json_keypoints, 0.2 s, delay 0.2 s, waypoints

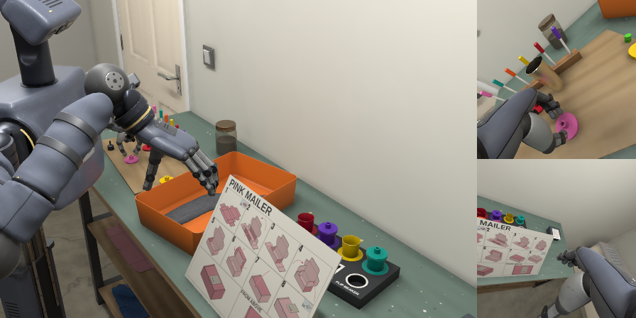R 459 -200 1321, 0 0 -100, 97 26 0, 96, tips 15 -12 123, 21 106 124, 4 106 125, -13 107 122, -28 104 102. L -95 643 934, 0 0 -100, -68 -73 0, 27, tips 15 -25 124, 24 -68 125, 6 -68 125, -10 -40 66, -21 -39 59. Base. Camera 792 -974 1783, -24 86 -44, 96 26 -2
{"right": {"points": [459.2, -200.1, 1440.8, 403.3, -214.8, 1320.7, 515.4, -185.1, 1320.9], "thumb": [14.9, -12.0, 123.1], "index": [21.1, 105.6, 124.2], "middle": [3.9, 106.3, 125.3], "ring": [-12.5, 106.7, 121.6], "little": [-28.1, 104.4, 102.2]}, "left": {"points": [-95.1, 642.9, 1054.2, -111.3, 625.9, 934.2, -78.9, 660.6, 934.3], "thumb": [15.1, -25.4, 123.8], "index": [24.3, -67.9, 125.1], "middle": [6.1, -67.8, 125.1], "ring": [-10.2, -40.2, 66.0], "little": [-21.3, -39.4, 59.2]}, "base": [0.0, 0.0, 0.000]}

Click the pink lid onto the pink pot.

{"right": {"points": [459.1, -200.4, 1441.1, 403.0, -214.9, 1321.1, 515.2, -185.4, 1321.1]}, "left": {"points": [-94.4, 643.0, 1037.2, -108.1, 629.0, 917.2, -81.2, 657.4, 917.2], "thumb": [15.2, -29.1, 123.8], "index": [23.8, -62.6, 125.1], "middle": [6.1, -61.2, 125.1], "ring": [-10.3, -40.2, 65.8], "little": [-21.0, -39.5, 59.1]}}
